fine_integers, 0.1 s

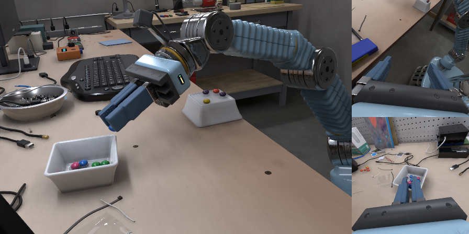R 746 -22 977, 84 33 -43, 36 -93 0, 12. L 393 296 943, 27 -76 -59, -91 -40 9, 94. Camera 789 437 1165, -27 -88 -39, -95 32 -6
74592,-2184,97677,-24519,-4595,-15534,1240,39292,29572,94350,20339,-12581,9495,9400

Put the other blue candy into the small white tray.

77337,-1265,97377,-24301,-4119,-16271,953,39282,29566,94357,20330,-12596,9498,9400
